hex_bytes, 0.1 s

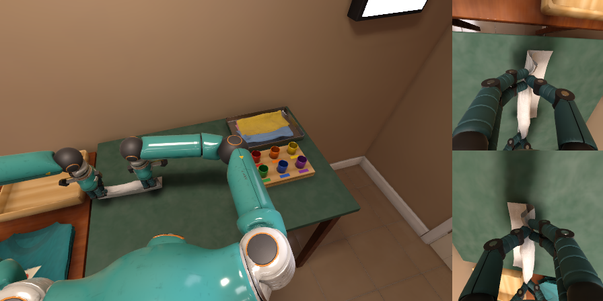R -298 752 513, -6 98 19, 28 20 -94, 0, tips 0 -3 145, 12 8 147, -12 8 146. L -472 754 473, -6 98 18, -26 -19 95, 0, tips 0 6 144, 12 -6 146, -12 -6 145. Base. Camera 1685, -1 75 66, 100 1 0

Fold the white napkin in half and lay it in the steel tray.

7FD79D7B08197FF800FFF8008008008008008008008008007FD86A7B97E68027FFFF6800800800800800800800800800800800800
